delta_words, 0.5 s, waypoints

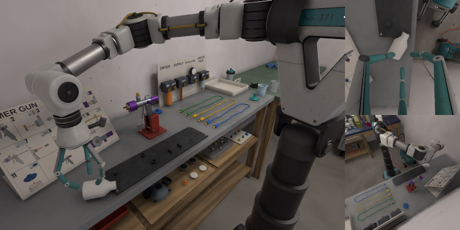R -266 428 407, -1 100 2, 24 2 -97, 51, tips 0 -32 199, 28 16 200, -28 16 200. Base. Camera 530, -1 46 89, 100 2 0

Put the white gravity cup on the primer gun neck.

R right 2 down 10 near 2 tipnear 1 cw 1 tipright 1 open 1t500500500i500500500m500500500 B500501500
